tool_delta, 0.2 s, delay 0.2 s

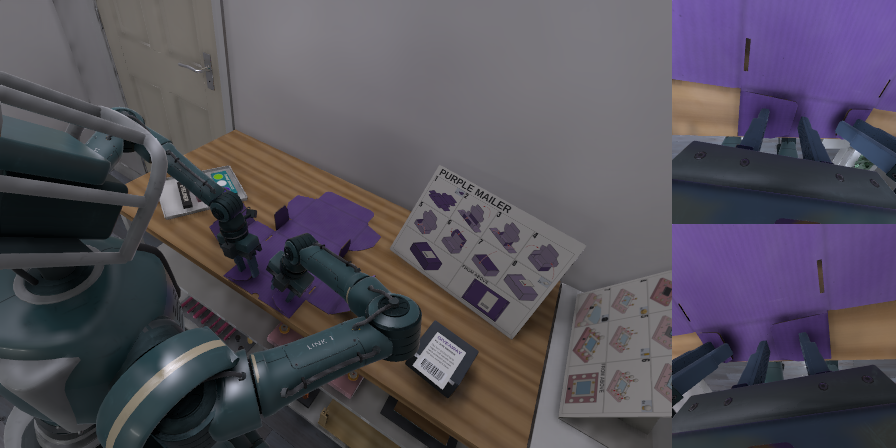R -60 792 574, -22 97 14, 81 26 -53, 42. L -161 792 640, 21 97 -13, 82 -25 -52, 42. Base. Camera 821, 7 68 73, 99 -10 0

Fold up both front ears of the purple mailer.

R500526462491500500501 L501474463508500500501 B500500500
